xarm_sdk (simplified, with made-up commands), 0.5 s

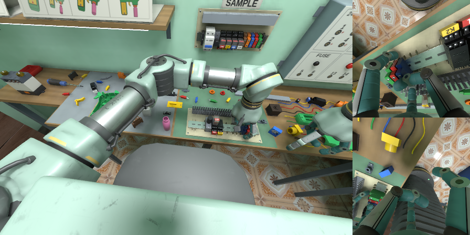R 325 -402 80, 0 0 -100, -100 1 0, 78, tips 0 26 107, 50 29 147, -50 29 147. L 392 -224 21, -1 -16 -99, 0 99 -16, 57, tips 0 -26 105, 38 -18 150, -37 -18 149. Base. Head 7 55. Camera 96 6 470, 57 7 -82, 12 -99 0
right.set_servo_cartesian([324.7, -401.5, 80.1, -179.9, 0.0, -90.4])
right.set_gripper_position(468)
right.move_thumb(0.0, 25.8, 106.9)
right.move_index(50.3, 28.8, 146.8)
right.move_middle(-50.1, 28.5, 147.1)
left.set_servo_cartesian([391.6, -223.6, 20.9, -170.9, -0.7, -179.9])
left.set_gripper_position(340)
left.move_thumb(0.0, -26.3, 104.9)
left.move_index(38.2, -17.9, 149.6)
left.move_middle(-36.6, -17.7, 149.1)
base.move(0.0, 0.0, 0.0)
head.move(7.0, 54.6)

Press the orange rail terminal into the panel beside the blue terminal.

right.set_servo_cartesian([324.9, -401.8, 79.9, -179.9, -0.1, -90.4])
right.set_gripper_position(467)
right.move_thumb(0.0, 25.7, 105.4)
right.move_index(50.3, 28.4, 146.9)
right.move_middle(-49.8, 28.5, 147.3)
left.set_servo_cartesian([409.2, -175.8, 87.2, -170.5, 1.5, -185.2])
left.set_gripper_position(354)
left.move_thumb(0.0, -27.0, 105.9)
left.move_index(38.0, -20.9, 147.4)
left.move_middle(-37.6, -20.7, 147.1)
base.move(0.0, -0.1, 0.0)
